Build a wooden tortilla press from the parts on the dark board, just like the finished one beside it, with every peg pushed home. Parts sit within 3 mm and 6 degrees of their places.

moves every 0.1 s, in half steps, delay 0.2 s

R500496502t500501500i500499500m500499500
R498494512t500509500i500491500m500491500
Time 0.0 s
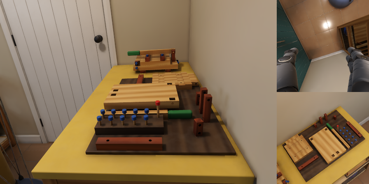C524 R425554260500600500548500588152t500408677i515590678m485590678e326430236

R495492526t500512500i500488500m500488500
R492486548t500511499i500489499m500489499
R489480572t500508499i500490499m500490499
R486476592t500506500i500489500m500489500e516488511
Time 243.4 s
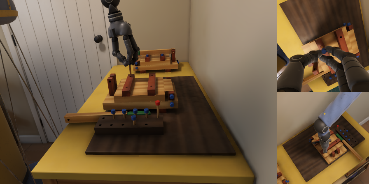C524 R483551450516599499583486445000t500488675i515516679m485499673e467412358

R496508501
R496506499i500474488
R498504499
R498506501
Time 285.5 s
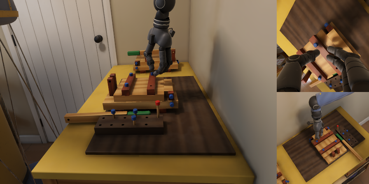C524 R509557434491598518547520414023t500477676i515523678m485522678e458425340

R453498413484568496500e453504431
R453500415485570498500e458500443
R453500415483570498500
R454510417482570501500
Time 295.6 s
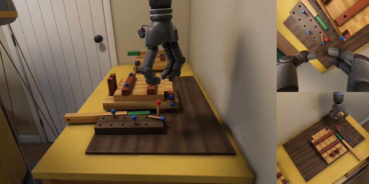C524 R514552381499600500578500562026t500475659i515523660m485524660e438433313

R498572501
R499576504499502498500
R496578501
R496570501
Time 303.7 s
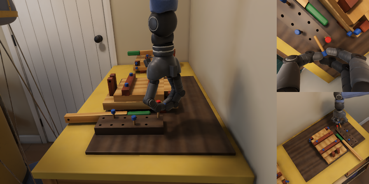C524 R515568379500600500583500555000t500489657i515518660m485501657e437441315

R471434524501462502500e498474492
R457464532499444502500e499484496
R446486539499434502500e499490498
R443494542499428502500e502494501
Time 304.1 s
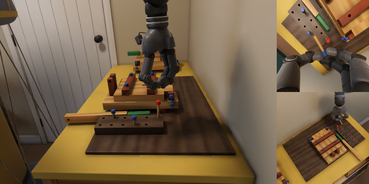C524 R509554383500600500566500575000t500489657i515518660m485501657e436434312

R443498542501426504500e502496501
R441498544501426504500
R441496544499426502500
R441496542499428502500
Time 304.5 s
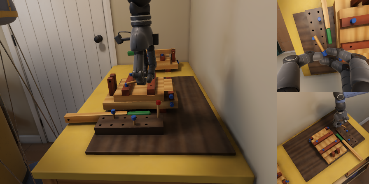C524 R495554393499600499511501599000t500489657i515518660m485501657e436433312

R441496542499428502500
R441496544499426502500e516482514
R441498544499426502500e521468517
R443498542498428501500e519476518
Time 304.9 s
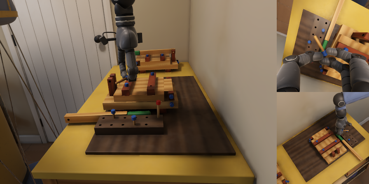C524 R485554400499600498463502593000t500489657i515518660m485501657e439431314

R441498542498428501500
R441496542499426502500
R441498542499426502500
R441498544498426501500e517498518
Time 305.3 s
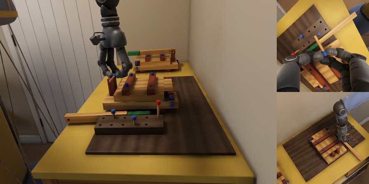C524 R473554409500600496420503560000t500489657i515518660m485501657e443428318

R441498544500428500500
R441496544500428500500
R439498543498426501500
R441498542498426501500e519506524
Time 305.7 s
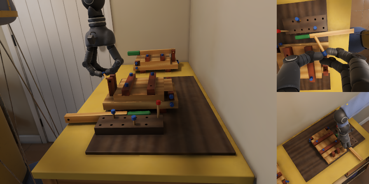C524 R459554419503600496400503503000t500489657i515518660m485501657e447429323

R441498542498426501500e522500527
R441496542500428500500
R441498542499428498500
R443502542499430498500
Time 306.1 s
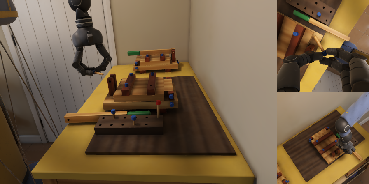C524 R447554428505600497414503450000t500489657i515518660m485501657e452429331

R451520535500440500500
R461544527500454500500e505538519
R477576516500472500500e499550513
R488600509500486500500t500509496i500487494
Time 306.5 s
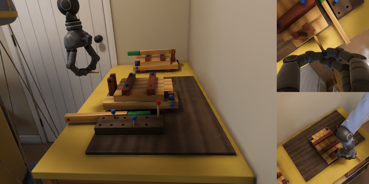C524 R438559434507600499438504421000t500489657i515518660m485501657e456435338

R497606503
R504596499
R510568499501502498500e474554480
R514542498e478536479
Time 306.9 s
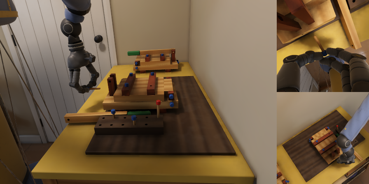C524 R438580435506600499444503417000t500490658i515518660m485501658e455449341

R514518498
R510504499
R504496501
R501496502
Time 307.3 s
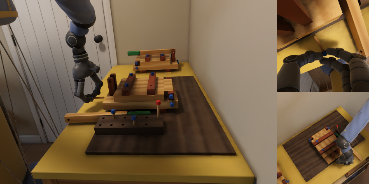C524 R441586435507600500443504418000t500490658i515518660m485501658e452454339

hold
hold
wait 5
R501494502499502498500
R504490501499504498500
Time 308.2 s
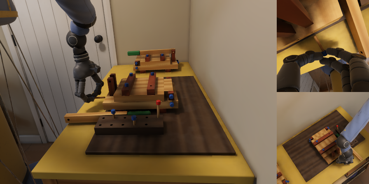C524 R441586435507600500443504418000t500490658i515518660m485501658e452454339

R506488500499506498500
R506488500499508496500
R504492501
R505498503499504498500
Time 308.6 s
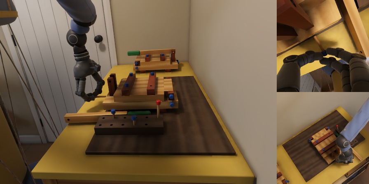C524 R443584435509600499439505421000t500490658i515518660m485501658e452453339

R505502503
R504502501
R502502501
R502502501i500486493m500495497
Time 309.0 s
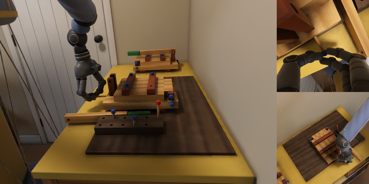C524 R444585435510600499438505421000t500490658i515518660m485501658e453453339

R505500503
R508498500
R508496500
R504496501
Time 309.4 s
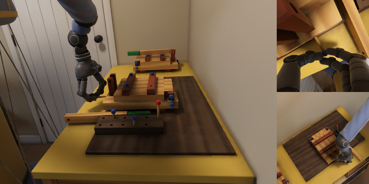C524 R445586435510600499439505421000t500490658i515517660m485501658e453453339

hold
R500496500
hold
hold
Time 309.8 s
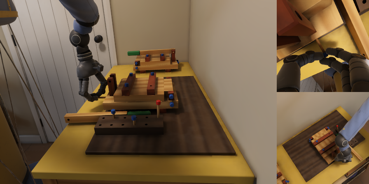C524 R446585434510600499438505421000t500490658i515517660m485501658e453453339

hold
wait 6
R497498503t500505498i500493497m500497499
Rt500499500i500499500m500499500
Rt500498500i500501500m500502500
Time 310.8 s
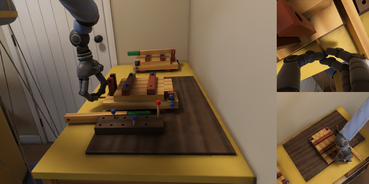C524 R446585434510600499439505421000t500490658i515517661m485501658e453453339

Rt500497500i500503500m500503500
R498494501t500497500i500504500m500504500
R498490501t500492501i500508499m500511500
R497478503t500488500i500511499m500520501
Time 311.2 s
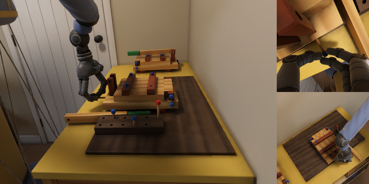C524 R446585434510600499439505421002t500487658i515520661m485503658e453453339

R495468503t500490500i500507500
R495466503t500494500i500501500m500512502
R496470501i500497500
R496482501
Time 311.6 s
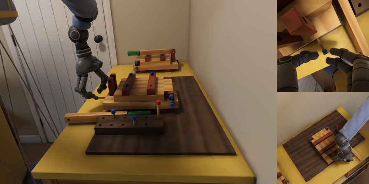C524 R446580435510600499439505421027t500475659i515528660m485522659e453450338

Ri500498500
hold
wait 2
R499490502
R499482502
